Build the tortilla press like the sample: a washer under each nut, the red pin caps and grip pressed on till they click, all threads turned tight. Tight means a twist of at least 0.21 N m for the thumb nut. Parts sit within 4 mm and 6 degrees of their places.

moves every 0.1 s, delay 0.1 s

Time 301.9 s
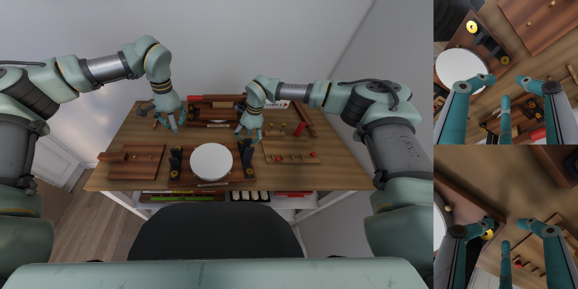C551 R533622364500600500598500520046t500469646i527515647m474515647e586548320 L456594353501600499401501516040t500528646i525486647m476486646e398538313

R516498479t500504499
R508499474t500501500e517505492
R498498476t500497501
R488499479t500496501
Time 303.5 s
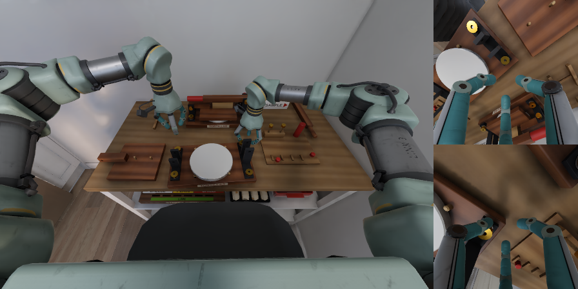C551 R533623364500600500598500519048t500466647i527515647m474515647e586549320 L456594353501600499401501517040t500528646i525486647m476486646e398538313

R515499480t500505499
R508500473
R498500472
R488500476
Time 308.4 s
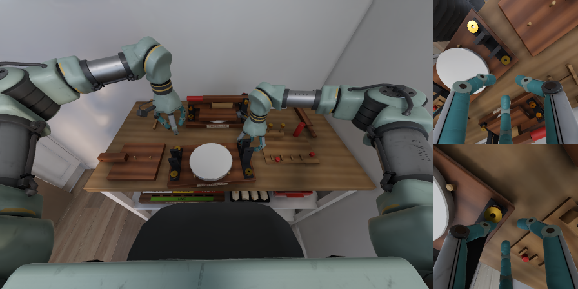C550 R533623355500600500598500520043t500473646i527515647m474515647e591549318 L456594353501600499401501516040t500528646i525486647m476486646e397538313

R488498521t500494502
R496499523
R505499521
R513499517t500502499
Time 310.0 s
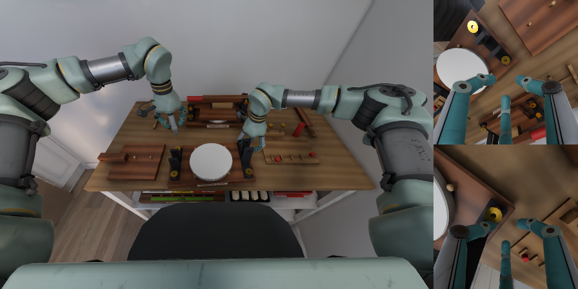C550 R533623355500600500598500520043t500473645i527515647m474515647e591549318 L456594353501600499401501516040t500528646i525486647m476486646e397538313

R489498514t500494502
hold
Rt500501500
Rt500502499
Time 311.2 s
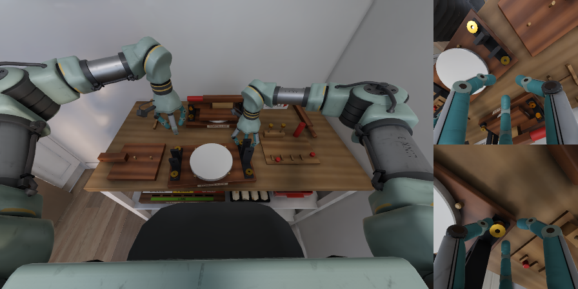C551 R528623360500600500598500520047t500467647i527515647m474515647e586549320 L456594353501600499401501516040t500528646i525486647m476486646e398538313

R517499514
R523499508t500506498
R525499498
R522499488t500505499
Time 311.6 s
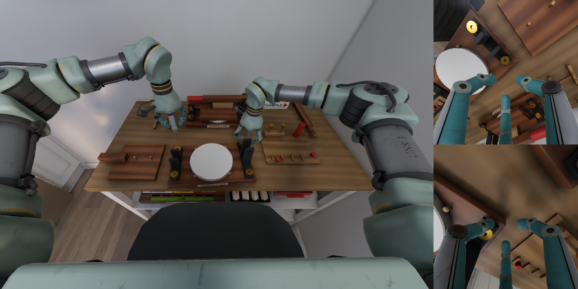C551 R533623364500600500598500519045t500470646i527515647m474515647e586549320 L456594353501600499401501516040t500528646i525486647m476486646e398538313

R515499479t500502500e519503491
R507498475t500499501e515505493
R497498476t500497501
R488499479t500496501
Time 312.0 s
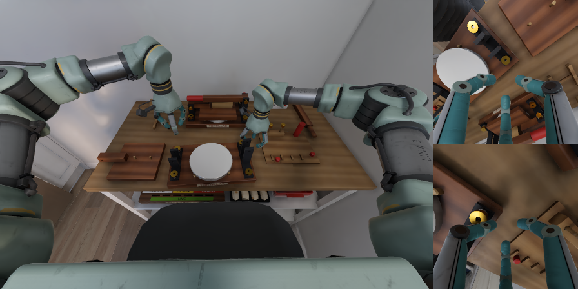C551 R537623359500600500598500519043t500473646i527515647m474515647e592549317 L456594353501600499401501516040t500528646i525486647m476486646e397538313

R482499486t500496501
R478499494t500495501
R478499503t500493502
R480499511
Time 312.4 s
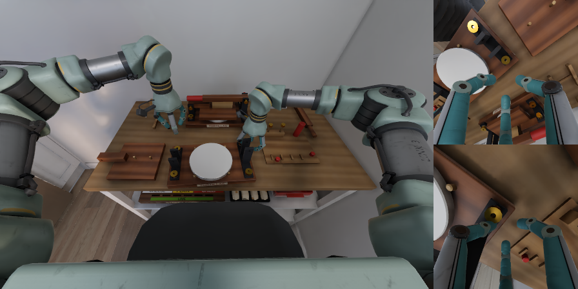C550 R533623355500600500598500519043t500473646i527515647m474515647e592549318 L456594353501600499401501516040t500528646i525486647m476486646e397538313

R485499514t500493502
hold
hold
Rt500502499
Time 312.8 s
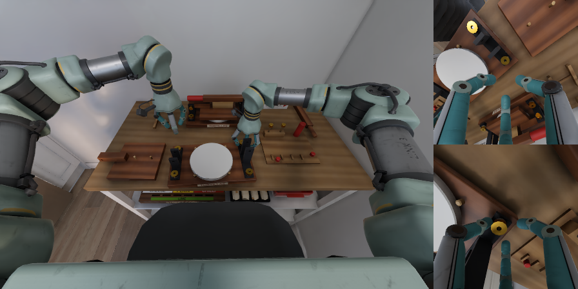C551 R529623358500600500598500520048t500465648i527515647m474515647e587550320 L456594353501600499401501516040t500528646i525486647m476486646e398538313

R500498499t500503499
Rt500504499
hold
R501498503t500504499
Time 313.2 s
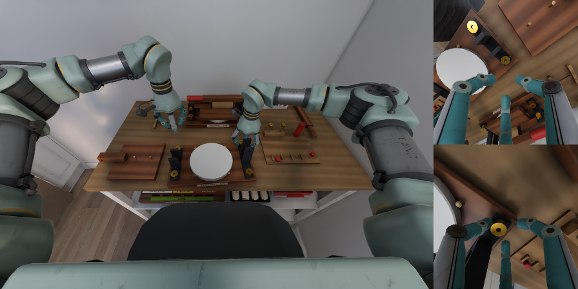C551 R528623358500600500598500520047t500466647i527515647m474515647e586550320 L456594353501600499401501517040t500528646i525486647m476486646e398538313

R502497509t500504499
R505497514t500504499
R510497517
R517498514t500505499
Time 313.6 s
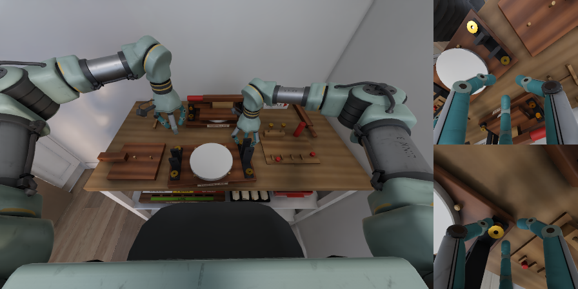C551 R529623361500600500598500520047t500467647i527515647m474515647e586549321 L456594353501600499401501516040t500528646i525486647m476486646e398538313

R523499508t500506498
R524499498
R522499488
R515499479
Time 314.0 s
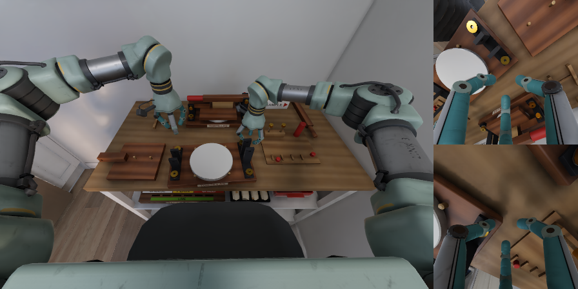C551 R535623364500600500598500519044t500471646i527515647m474515647e588549319 L456594353501600499401501516040t500528646i525486647m476486646e398538313

R507499474
R498499475t500498501
R489499479t500497501
R483499486t500497501
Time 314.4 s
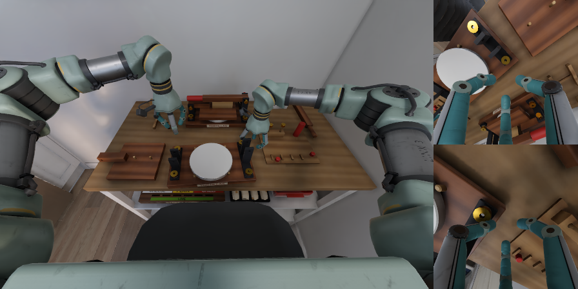C550 R537623357500600500598500520043t500472645i527515647m474515647e593549317 L456594353501600499401501516040t500528646i525486647m476486646e397538313

R478499494t500496501
R478499503t500495502
R480499511
R485498514t500492502
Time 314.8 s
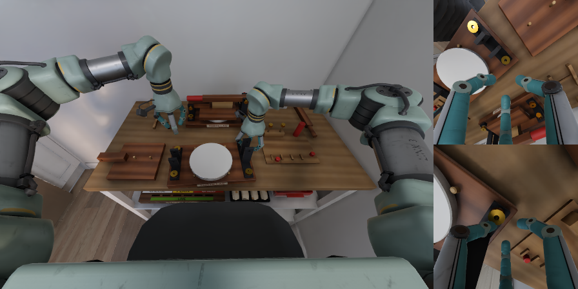C550 R531623355500600499598500520042t500475645i527515647m474515647e591549318 L456594353500600499401501516040t500528646i525486647m476486646e397538313

R489498514t500490503
R492498510501500500500t500489503
Rt500490502
hold
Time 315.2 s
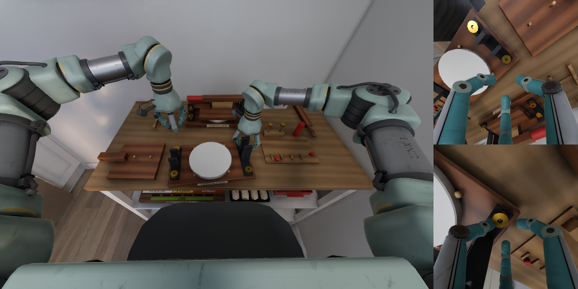C550 R529623358500600499598500521046t500469647i527515647m474515647e587549321 L456594354501600499401501516040t500528646i525486647m476486646e398538314

R499499502t500497500
Rt500504499
Rt500506499
Rt500505499i499500500
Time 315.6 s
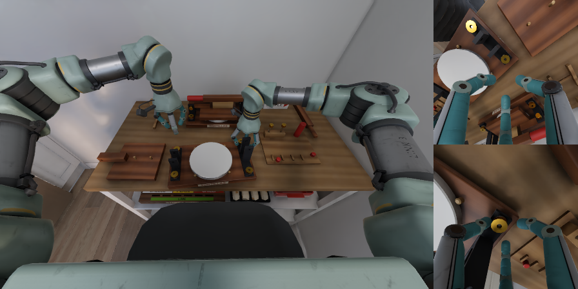C551 R528623358500600499598500520049t500465647i527515647m474515647e586549320 L456594353501600499401501517040t500528646i525486647m476486646e398538313

Rt500511497i488493496m512493496
Rt500522491i474485487m526485487
Rt500532484i465480476m536479476
R502495500t500502500i509505503m491505503
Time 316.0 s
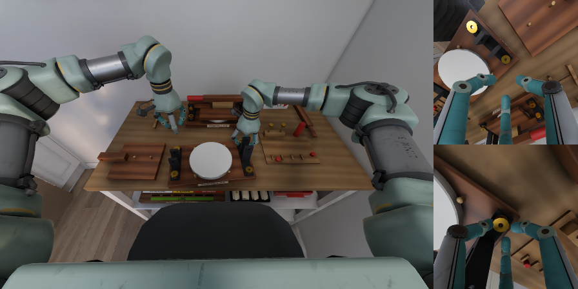C551 R528623358500600499598500520020t500471646i511507640m490506640e586549320 L456594353501600499401501516040t500528646i525486647m476486646e398538313

R504489500i521510510m480512510
R505483501t500498502i520509510
R503480500i511505504
R502481500t500503500i503501501
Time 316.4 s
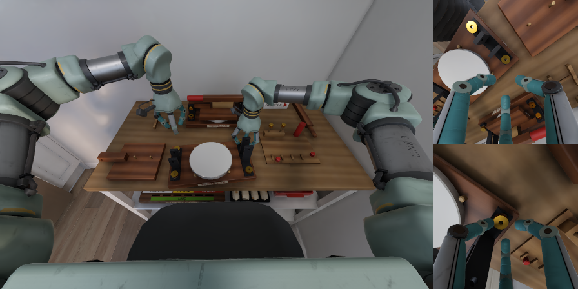C551 R528620358500600500598500520041t500469647i524514646m477513646e586548320 L456594353501600499401501516040t500528646i525486647m476486646e398538313

hold
Rt500501500
Rt500500499i499500500
hold
